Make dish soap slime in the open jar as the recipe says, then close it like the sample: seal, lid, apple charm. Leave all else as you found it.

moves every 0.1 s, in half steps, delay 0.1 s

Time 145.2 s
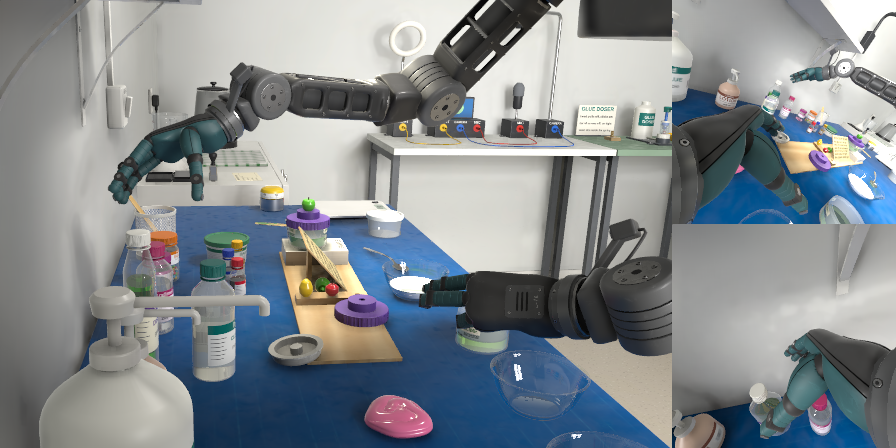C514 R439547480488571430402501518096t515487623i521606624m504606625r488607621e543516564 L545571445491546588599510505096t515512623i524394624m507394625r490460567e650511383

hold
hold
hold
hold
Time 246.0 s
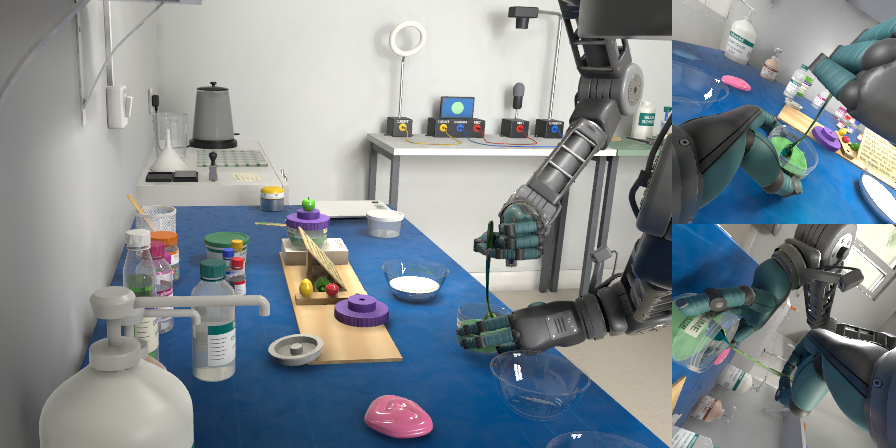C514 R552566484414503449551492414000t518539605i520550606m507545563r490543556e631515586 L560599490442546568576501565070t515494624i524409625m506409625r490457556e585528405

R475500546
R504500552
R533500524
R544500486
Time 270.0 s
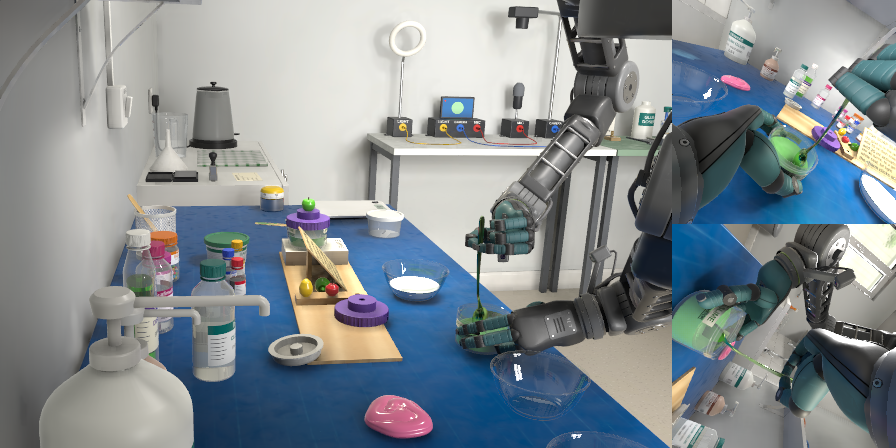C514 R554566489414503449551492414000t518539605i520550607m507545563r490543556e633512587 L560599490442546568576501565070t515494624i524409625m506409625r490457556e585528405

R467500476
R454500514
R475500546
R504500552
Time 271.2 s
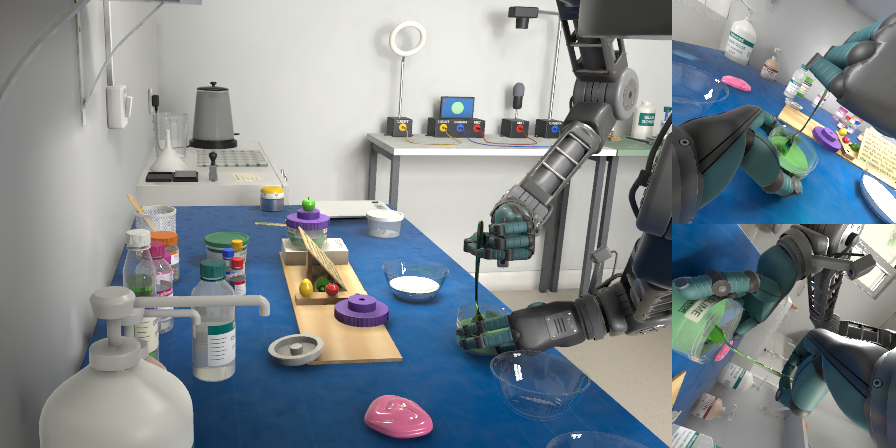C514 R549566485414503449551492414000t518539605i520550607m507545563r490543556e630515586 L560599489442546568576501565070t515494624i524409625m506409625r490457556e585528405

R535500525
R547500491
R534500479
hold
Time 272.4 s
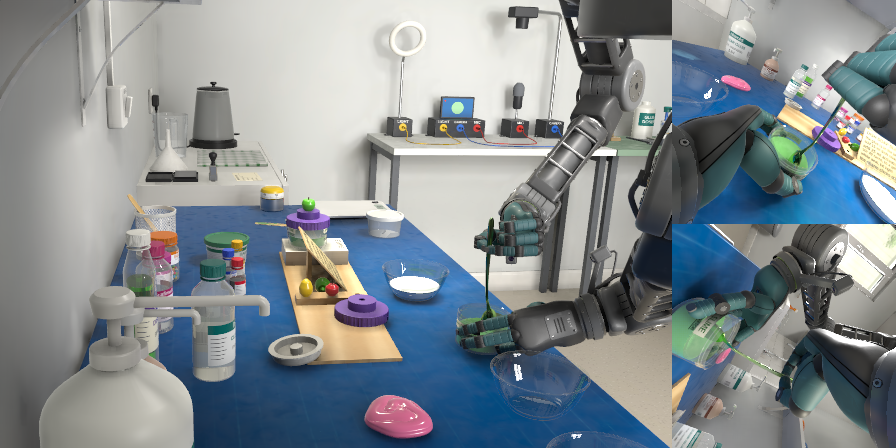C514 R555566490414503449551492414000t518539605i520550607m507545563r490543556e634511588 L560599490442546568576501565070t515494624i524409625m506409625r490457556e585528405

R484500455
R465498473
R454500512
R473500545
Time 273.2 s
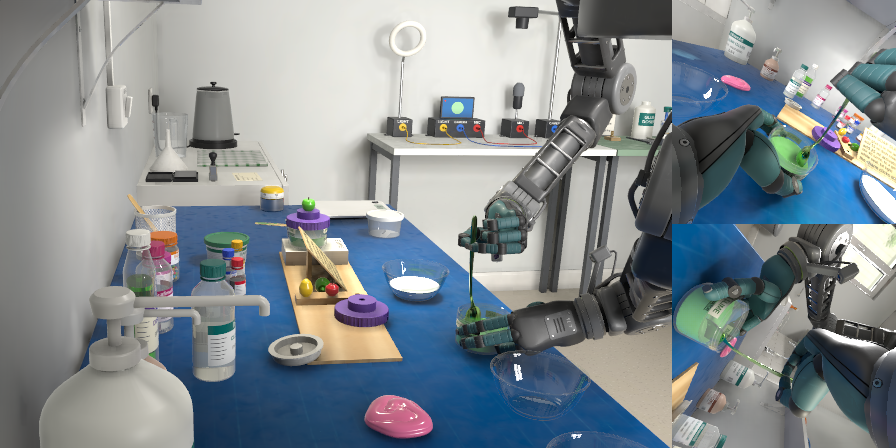C514 R552566491414503449551492414000t518539605i520550607m507545563r490543556e633512589 L560599490442545568576501565070t515494624i524409625m506409625r490457556e585528405

R496500448
R465500475
R454500514
R475500546
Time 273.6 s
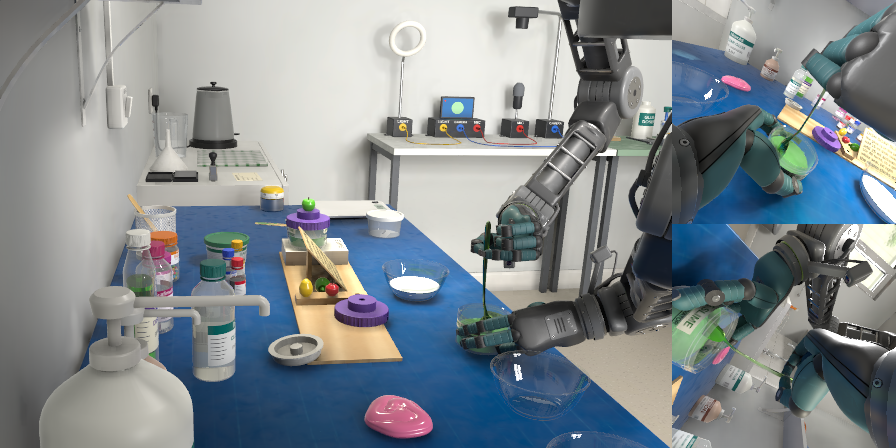C514 R551566484414503449550492414000t518539605i520550607m507545563r490543556e631515585 L560599489442546568576501565070t515494624i524409625m506409625r490457556e585528405

R506500553
R535500525
R544500486
R525500454
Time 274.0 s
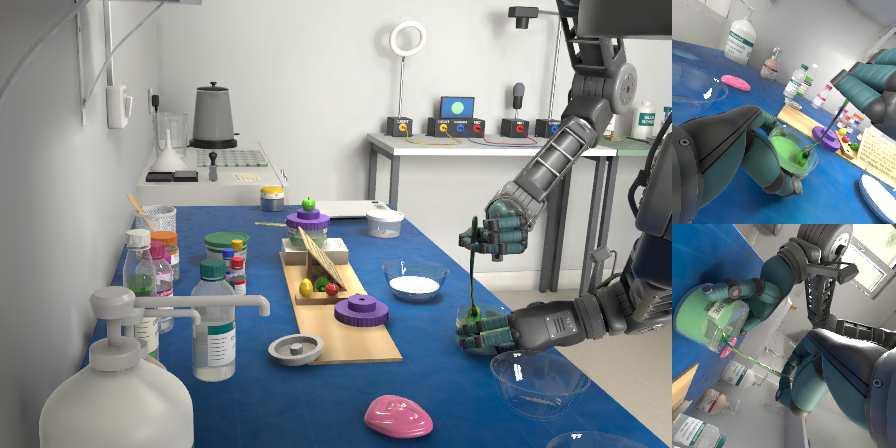C514 R551566492414503449551492414000t518539605i520550607m507545563r490543556e631512590 L560599490442545568576501565070t515494624i524409625m506408625r490457556e585528405

R496500448
R467498476
R454500514
R473500547
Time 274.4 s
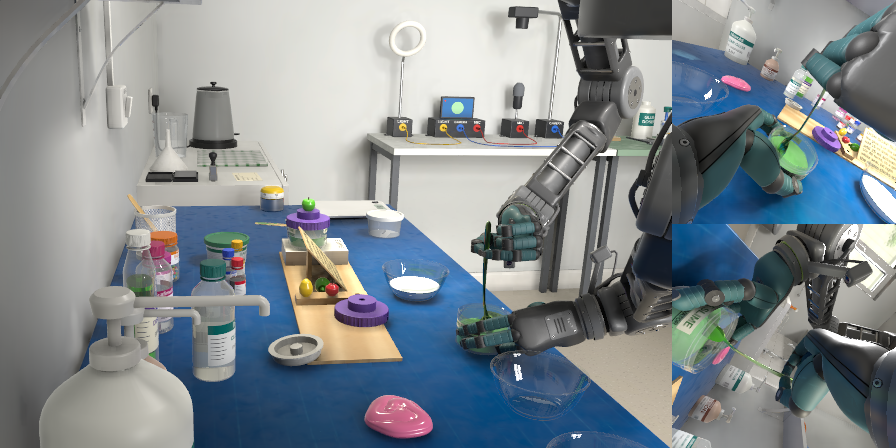C514 R550566484414503449551492414000t518539605i520550607m507545563r490543556e630515586 L560599489442546568576501565070t515494624i524409625m506409625r490457556e585528405

R504500554
R536500523
R547500484
R525500453
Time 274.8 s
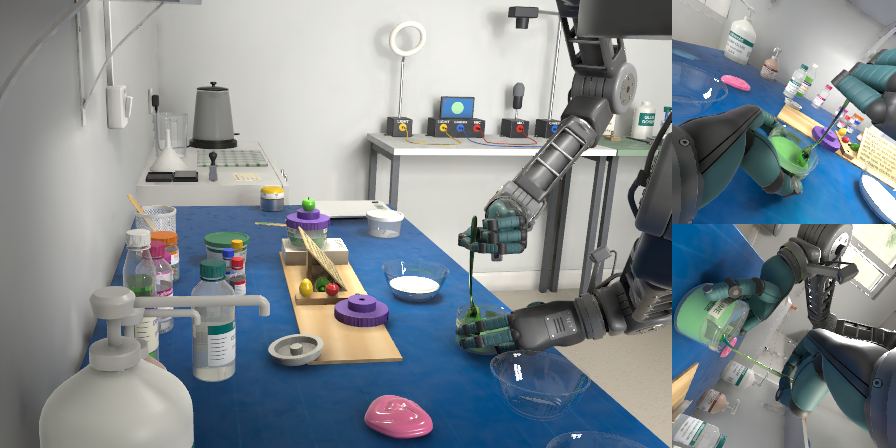C514 R552566491414503449551492414000t518539605i520550607m507545563r490543556e633512588 L560599490442545568576501565070t515494624i524409625m506409625r490457556e585528405

R496500448
R464500477
R456500514
R475500547
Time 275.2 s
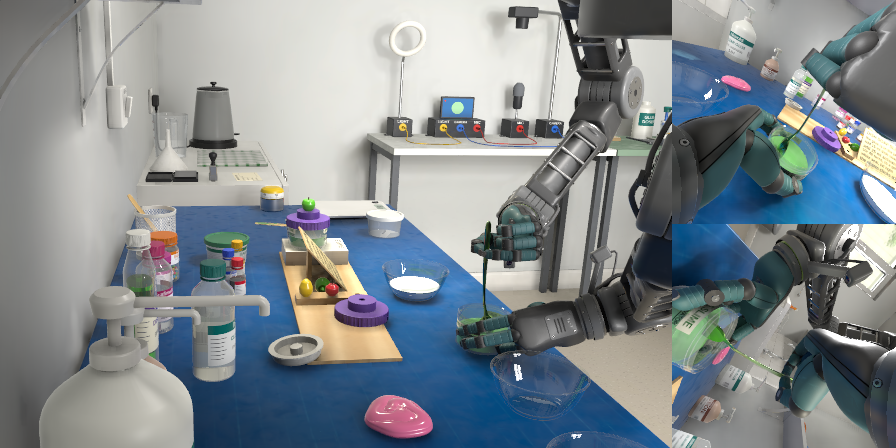C514 R550566484414503449551492414000t518539605i520550607m507545563r490543556e630515586 L560599489442546568576501565070t515494624i524409625m506409625r490457556e585528405

R504500552
R535500525
R544500486e524488495
R525500454e508508481
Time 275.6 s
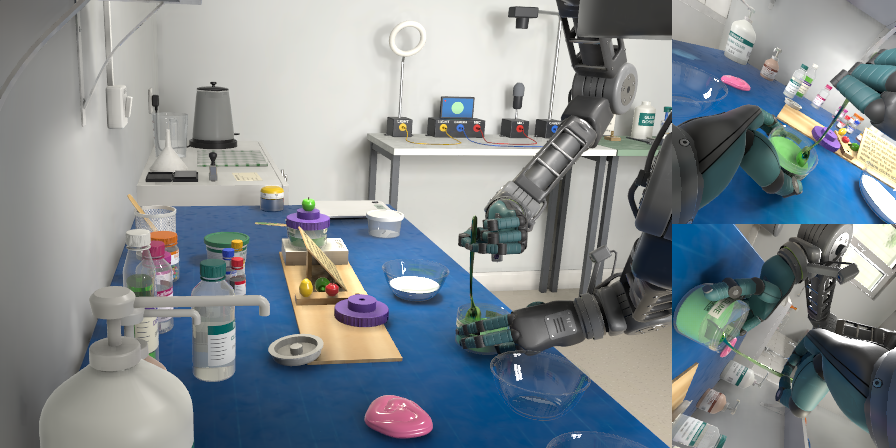C514 R552566491414503449551492414000t518539605i520550607m507545563r490543556e633512589 L560599490442545568576501565070t515494624i524409625m506409625r490457556e585528405

R496500448
R467498476
R456500514
R473500545
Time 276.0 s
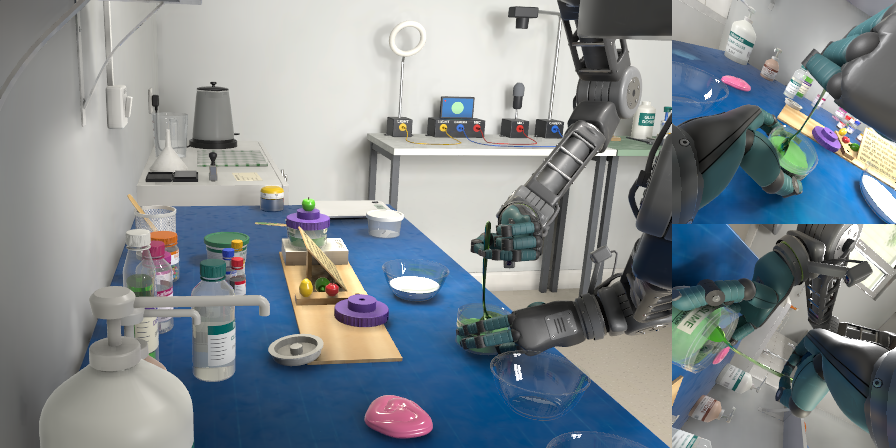C514 R550566484414503449550492414000t518539605i520550607m507545563r490543556e629515587 L560599489442546568576501565070t515494624i524409625m506409625r490457556e585528405

R504500552
R533500524
R546500486
R527500453
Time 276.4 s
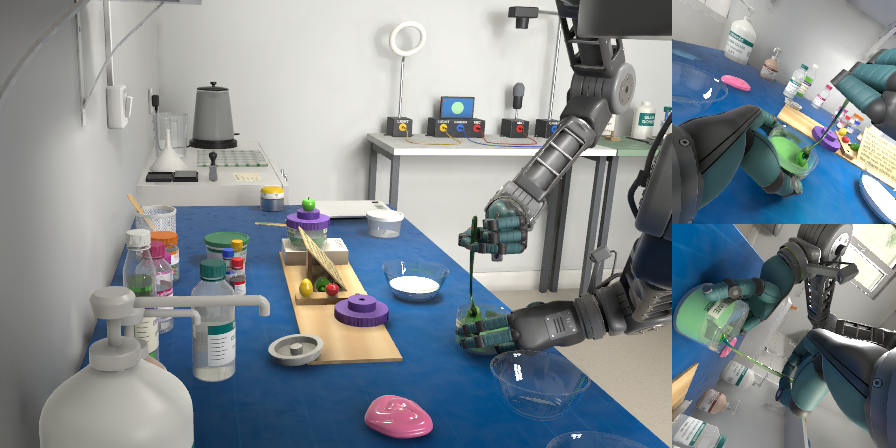C514 R552566491414503449551492414000t518539605i520550607m507545563r490543556e633512589 L560599490442545568576501565070t515494624i524409625m506408625r490457556e585528405

R496500448
R465500475
R454500514
R475500546
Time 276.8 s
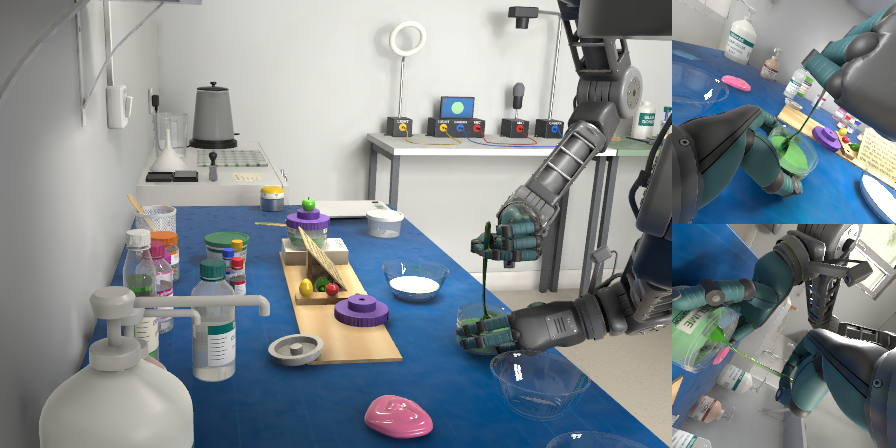C514 R551566484414503449550492414000t518539605i520550607m507545563r490543556e631515585 L560599489442546568576501565070t515494624i524409625m506409625r490457556e585528405

R504500554
R533500524
R545500490
R536500480t504516491
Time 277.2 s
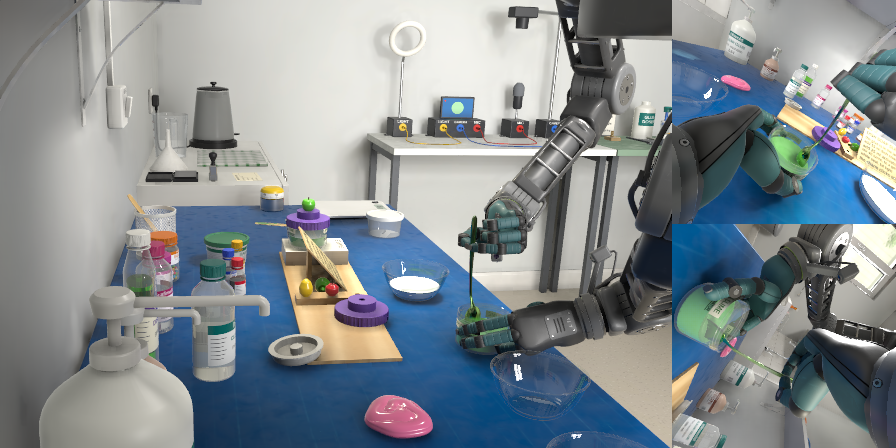C514 R552566491414503449551492414000t518539605i520550607m507545563r490543556e633512589 L560599490442545568576501565070t515494624i524409625m506409625r490457556e585528405

hold
hold
hold
hold
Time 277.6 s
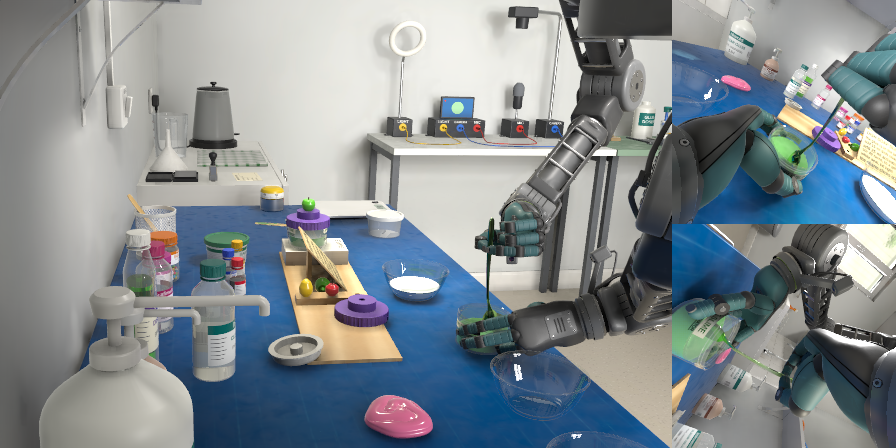C514 R555566490414503449551492414000t518539606i519550607m507545563r490543556e634511588 L560599490442546568576501565070t515494624i524409625m506409625r490457556e585528405

hold
hold
hold
R492500473
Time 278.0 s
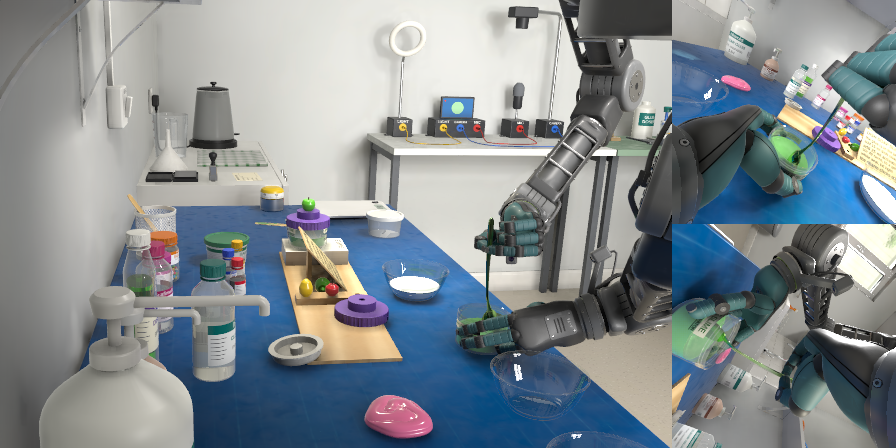C514 R555566490414503449551492414000t518540606i519550607m507545563r490543556e634511588 L560599490442546568576501565070t515494624i524409625m506409625r490457556e585528405

R482500455
R465498473
R456500512
R475500547
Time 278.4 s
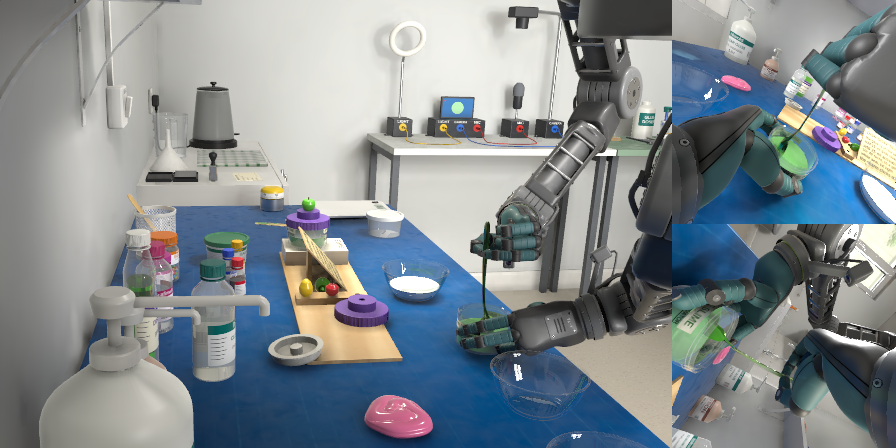C514 R550566484414503449551492414000t518540606i519550607m507545563r490543556e629516586 L560599489442546568576501565070t515494624i524409625m506409625r490457556e585528405

R504500554
R535500525
R547500484
R527500453
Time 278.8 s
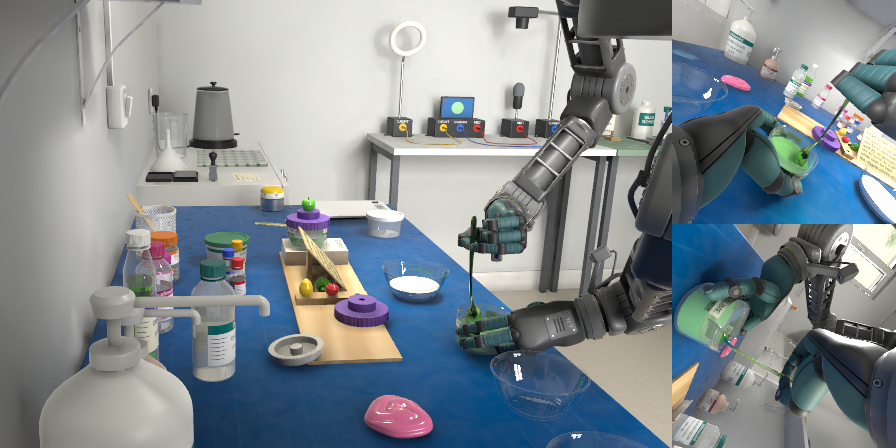C514 R552566492414503449551492414000t518540606i519550607m507545563r490543556e633512589 L560599490442545568576501565070t515494624i524409625m506409625r490457556e585528405

R496500448
R465498475
R454500514
R475500546
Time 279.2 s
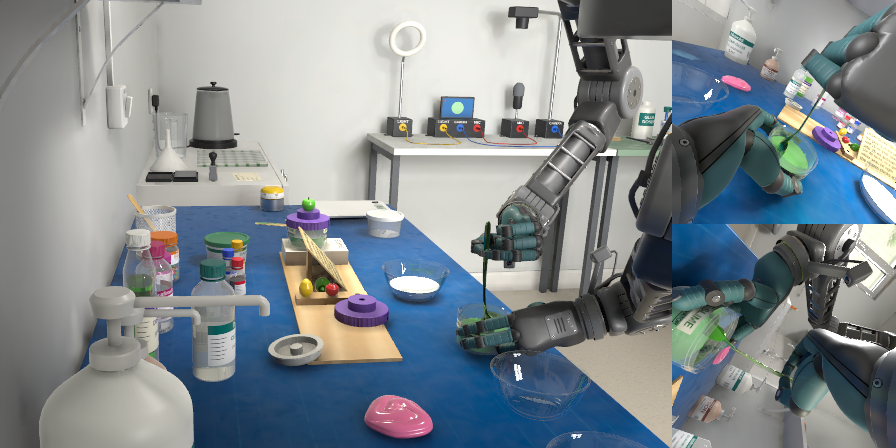C514 R550566484414503449551492414000t518540606i519550607m507545563r490543556e630515586 L560599489442546568576501565070t515494624i524409625m506409625r490457556e585528405

R504500554
R535500525
R544500486
R527500453
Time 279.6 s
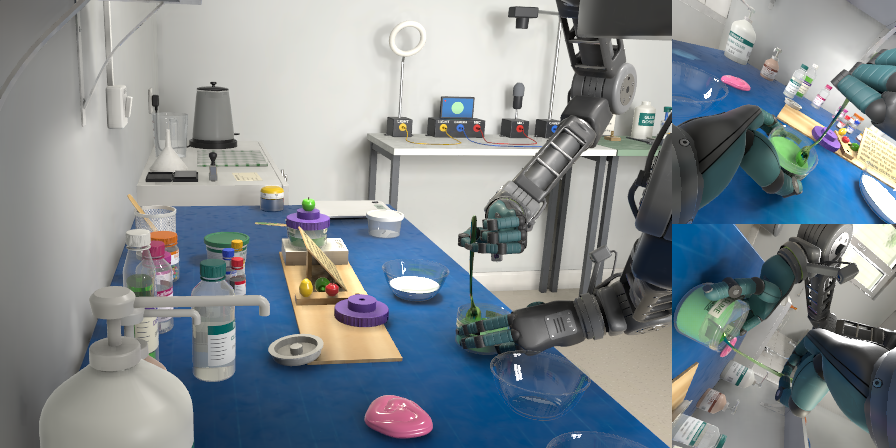C514 R552566491414503449551492414000t518540606i519550607m507545563r490543556e633512589 L560599490442545568576501565070t515494624i524409625m506409625r490457556e585528405

R496500448
R465500475
R454500514
R475500547
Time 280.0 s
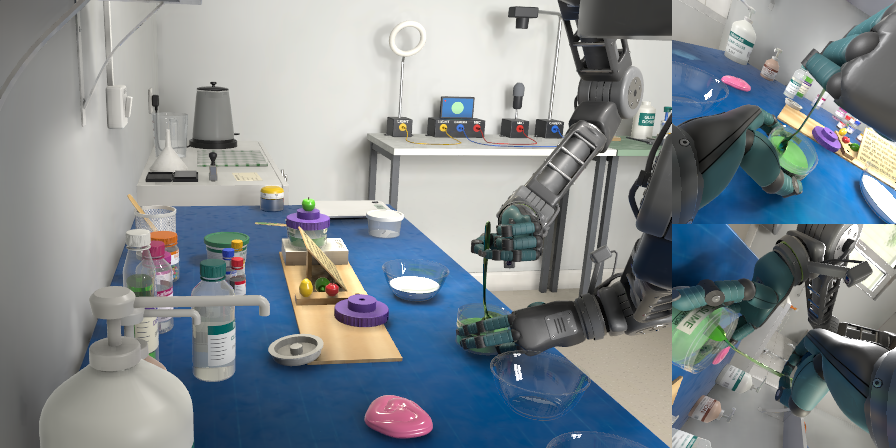C514 R550566484414503449551492414000t518540606i519550607m507545563r490543556e630516586 L560599489442546568576501565070t515494624i524409625m506409625r490457556e585528405

R504500554
R535500525
R545498484
R527500453
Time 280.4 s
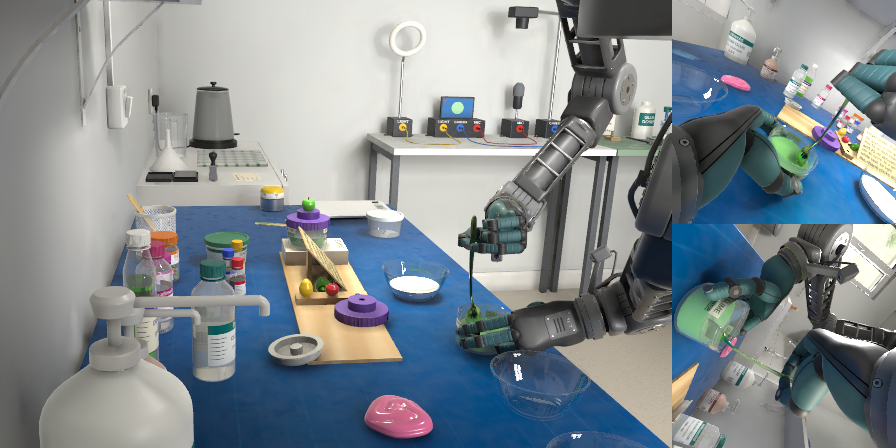C514 R552566491414503449551492414000t518540606i519550607m507545563r490543556e633512589 L560599490442545568576501565070t515494624i524409625m506409625r490457556e585528405

R496500448
R464500477
R454500514
R475500546
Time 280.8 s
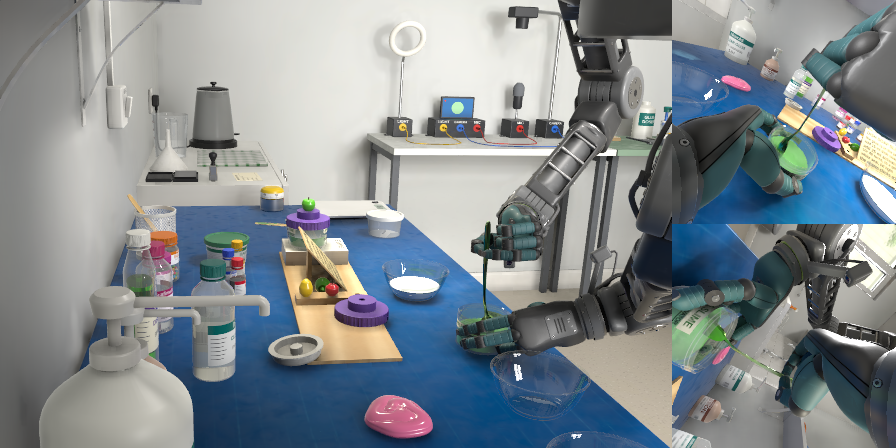C514 R550566484414503449551492414000t518540606i519550607m507545563r490543556e630515586 L560599489442546568576501565070t515494624i524409625m506409625r490457556e585528405

R504500552
R535500525
R544500486
R527500455
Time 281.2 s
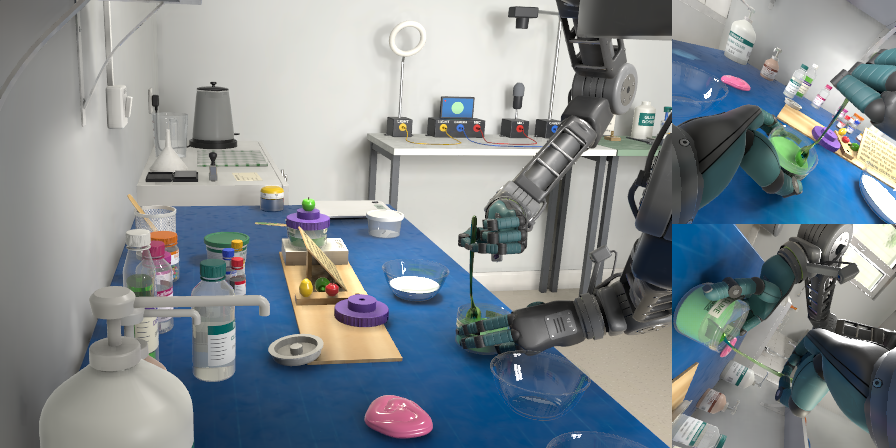C514 R552566491414503449551492414000t518540606i519550607m507545563r490543556e633512588 L560599490442545568576501565070t515494624i524409625m506409625r490457556e585528405

R496500448
R465500475
R454500514
R475500547
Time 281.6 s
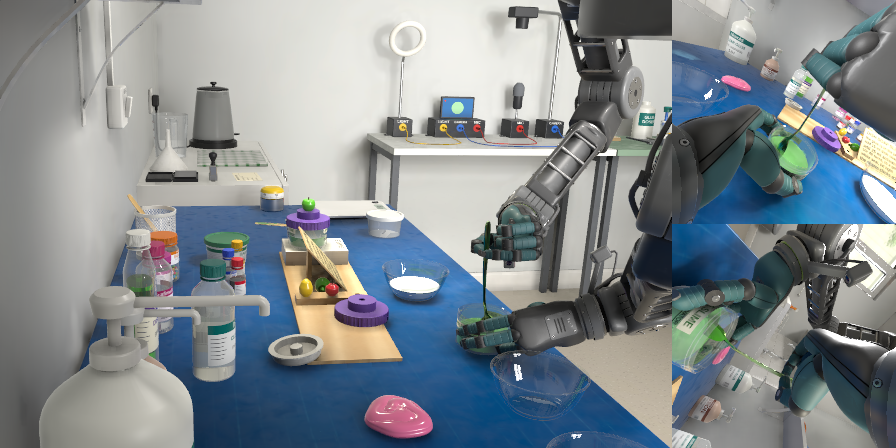C514 R550566484414503449551492414000t518540606i519550607m507545563r490543556e630516586 L560599489442546568576501565070t515494624i524409625m506409625r490457556e585528405

R504500552
R536500523
R544498486e522488495
R527500455
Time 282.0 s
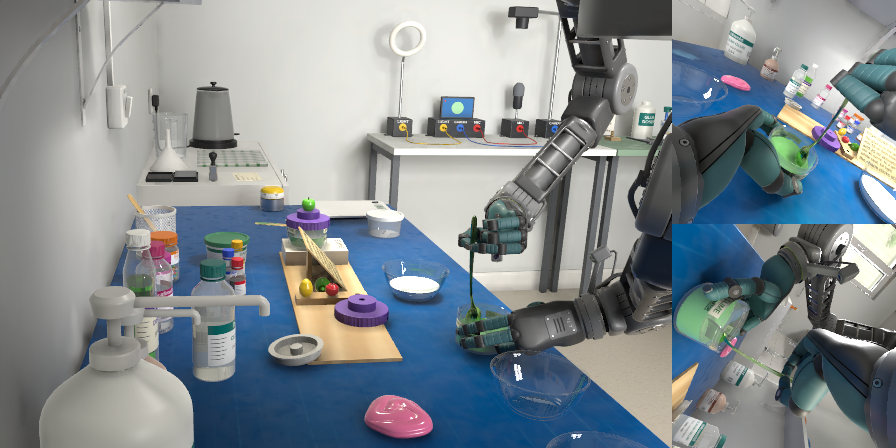C514 R551566492414503449551492414000t518540606i519550607m507545563r490543556e632512589 L560599490442545568576501565070t515494624i524409625m506409625r490457556e585528405

R496500448
R467500476
R454500514
R473500545
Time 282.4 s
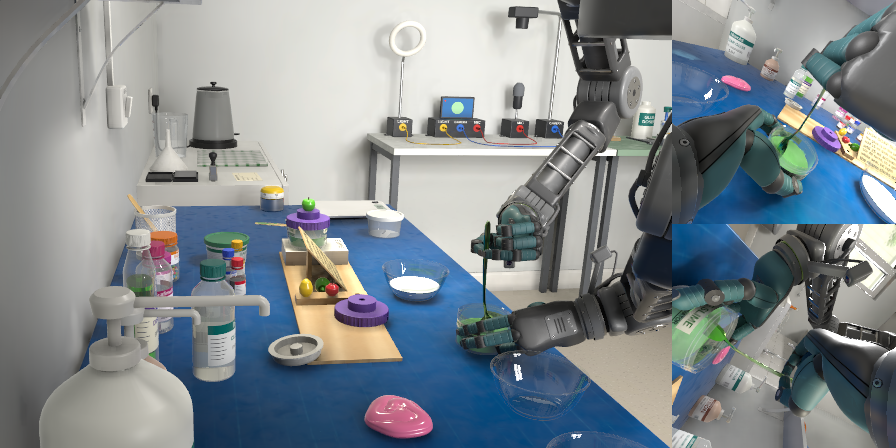C514 R550566484414503449550492414000t518540606i519550607m507545563r490543556e629515586 L560599489442546568576501565070t515494624i524409625m506409625r490457556e585528405

R504500552
R535500525
R547500491
R534500479
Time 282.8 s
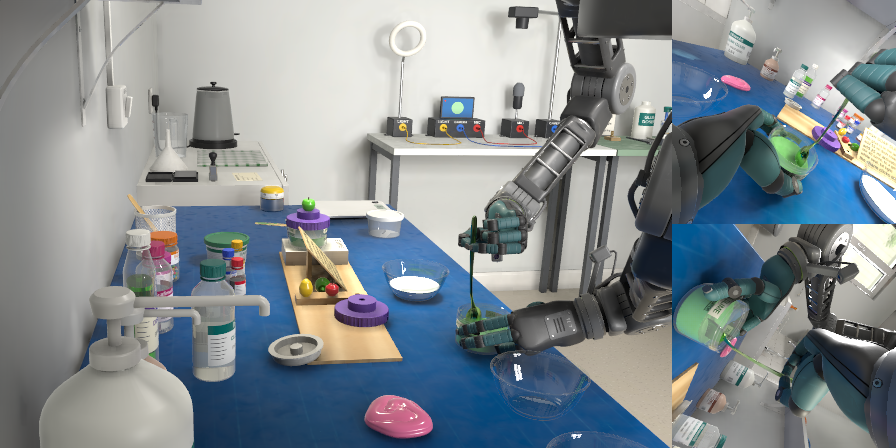C514 R552566491414503449551492414000t518540606i519550607m507545563r490543556e633512589 L560599490442545568576501565070t515494624i524409625m506409625r490457556e585528405

R512500491
hold
hold
hold
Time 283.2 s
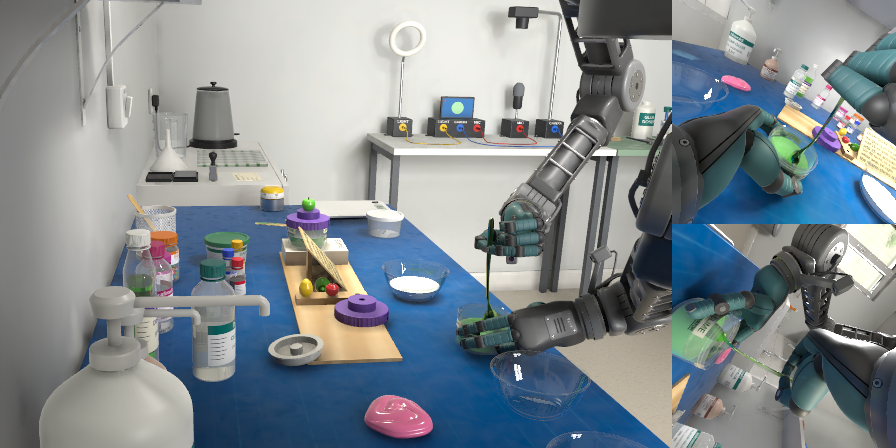C514 R555566490414503449551492414000t518540606i519550607m507545563r490543556e634511588 L560599490442545568576501565070t515494624i524409625m506409625r490457556e585528405

hold
hold
hold
hold
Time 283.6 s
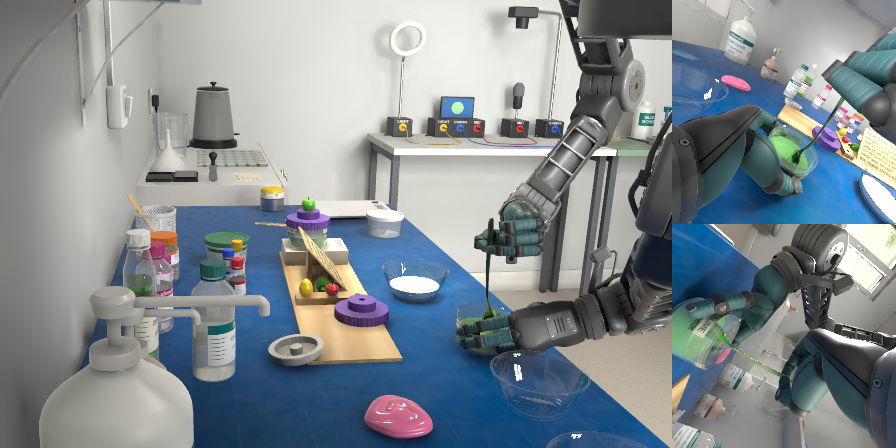C514 R555566489414503449551492414000t518540606i519550607m507545563r490543556e634511588 L560599490442546568576501565070t515494624i524409625m506409625r490457556e585528405

hold
hold
hold
hold
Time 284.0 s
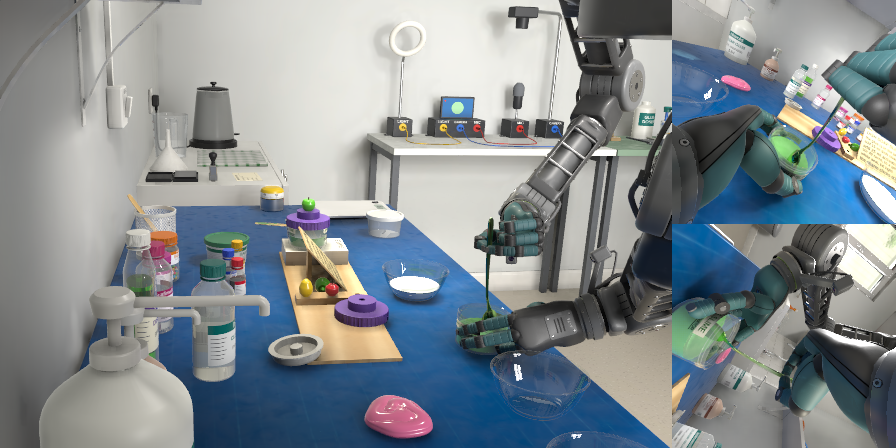C514 R555566489414503449551492414000t518540606i519550607m507545563r490543556e634511588 L560599490442546568576501565070t515494624i524409625m506409625r490457556e585528405

hold
hold
hold
hold
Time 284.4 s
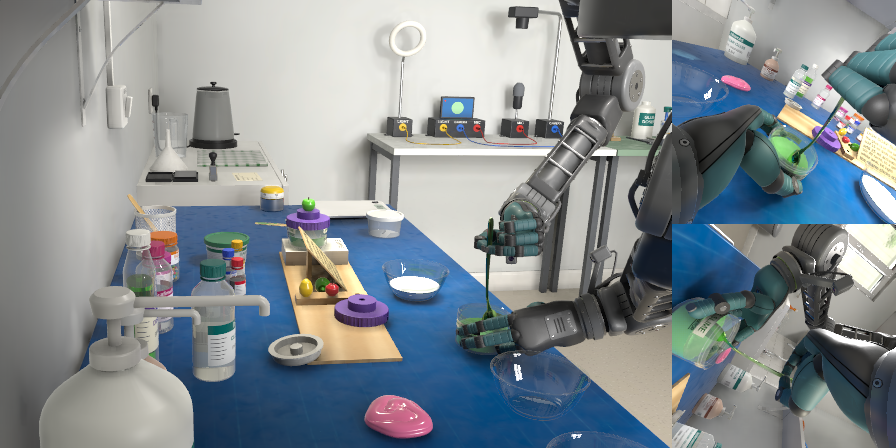C514 R555566489414503449551492414000t518540606i519550607m507545563r490543556e634511588 L560599490442546568576501565070t515494624i524409625m506409625r490457556e585528405

hold
hold
hold
hold
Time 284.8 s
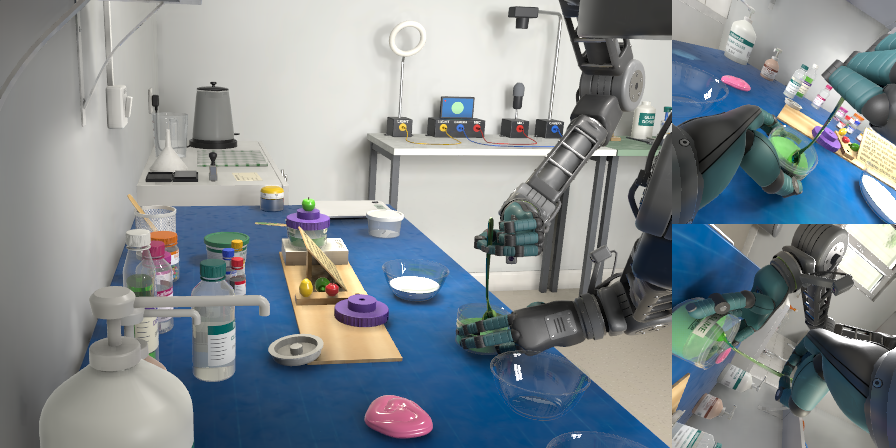C514 R555566489414503449551492414000t518540606i519550607m507545563r490543556e634511588 L560599490442546568576501565070t515494624i524409625m506409625r490457556e585528405

hold
hold
hold
hold
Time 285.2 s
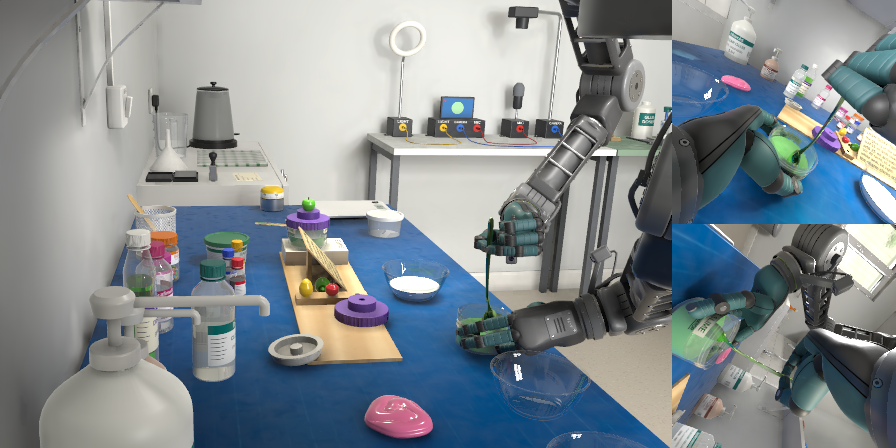C514 R555566489414503449551492414000t518540606i519550607m507545563r490543556e634511588 L560599490442546568576501565070t515494624i524409625m506409625r490457556e585528405

hold
hold
R491488496
R481474492
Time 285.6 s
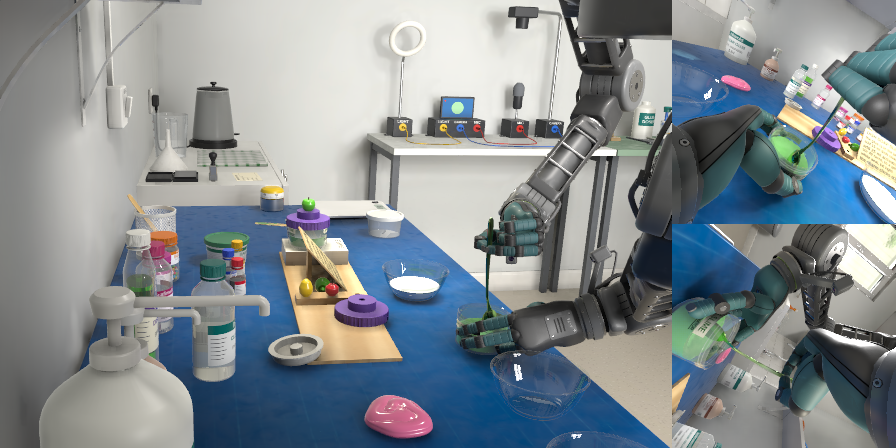C514 R555566489414503449551492414000t518540606i519550607m507545563r490543556e634511588 L560599490442546568576501565070t515494624i524409625m506408625r490457556e585528405

R479464493
R487460495
R495456497
R497456497
